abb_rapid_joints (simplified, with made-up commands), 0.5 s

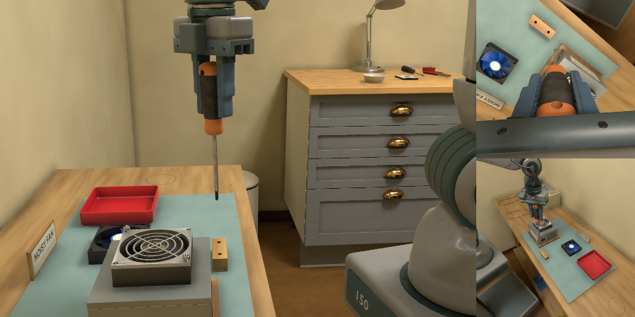R joints 20 -4 -12 115 -1 70 -61, 356 -189 279, -1 0 -100, -50 87 1, 32. Torso joints 462. Camera 504 438 408, -27 -91 -30, -96 28 0
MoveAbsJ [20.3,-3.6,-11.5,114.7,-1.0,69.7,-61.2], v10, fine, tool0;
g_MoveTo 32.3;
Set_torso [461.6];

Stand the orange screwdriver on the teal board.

MoveAbsJ [22.9,1.2,-12.8,123.4,-1.1,55.9,-24.4], v200, fine, tool0;
g_MoveTo 22.5;
